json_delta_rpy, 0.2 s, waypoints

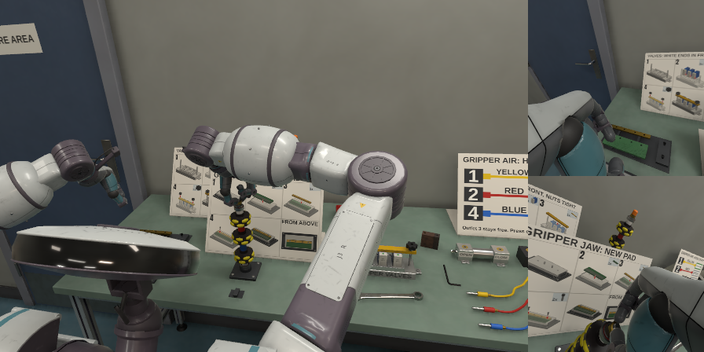R 729 5 264, 0 2 -100, 83 -56 -1, 2, tips 24 41 133, 27 72 136, 9 54 87. L 670 372 279, 24 -27 -93, -75 -66 0, 15, tips 24 -33 133, 26 -83 136, 9 -54 93. Base. Camera -213 -333 798, 88 24 -41, 23 -97 -6

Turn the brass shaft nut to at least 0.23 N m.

{"right": {"position": {"x": -1.1, "y": 2.7, "z": -1.0}, "rotation": {"roll": -1.1, "pitch": 0.2, "yaw": -27.5}, "grip": 0.00, "thumb": {"thumb_x": 0.4, "thumb_y": 7.0, "thumb_z": -2.0}, "index": {"index_x": 1.0, "index_y": -6.2, "index_z": -3.3}, "middle": {"middle_x": 0.0, "middle_y": 0.0, "middle_z": -0.9}}, "left": {"position": {"x": 0.6, "y": 0.3, "z": -0.6}, "rotation": {"roll": -0.1, "pitch": 0.0, "yaw": 0.0}, "thumb": {"thumb_x": 0.1, "thumb_y": 0.7, "thumb_z": -0.3}, "index": {"index_x": 0.0, "index_y": 0.1, "index_z": 0.0}, "middle": {"middle_x": 0.0, "middle_y": 0.2, "middle_z": -0.7}}, "base": {"forward": 0.1, "left": 0.1, "turn_left": 0.0}}
